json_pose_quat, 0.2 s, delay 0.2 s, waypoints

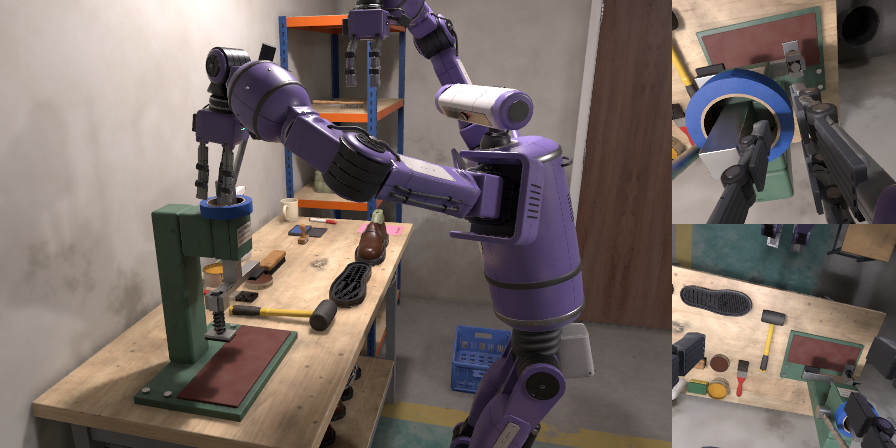R 336 48 654, 0 0 -100, 0 100 0, 128. L 588 354 461, 18 -1 -98, -3 100 -1, 26. Camera 68 1318 718, 26 -92 -30, -96 -26 -2
{"right": {"position": [0.336, 0.048, 0.654], "rotation": [0.001, -0.001, -1.000, -0.001], "gripper": 0.128}, "left": {"position": [0.588, 0.354, 0.461], "rotation": [0.090, -0.014, 0.996, -0.005], "gripper": 0.026}}

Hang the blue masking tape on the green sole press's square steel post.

{"right": {"position": [0.335, 0.047, 0.654]}, "left": {"position": [0.567, 0.367, 0.492], "rotation": [0.089, -0.013, 0.996, -0.005]}}
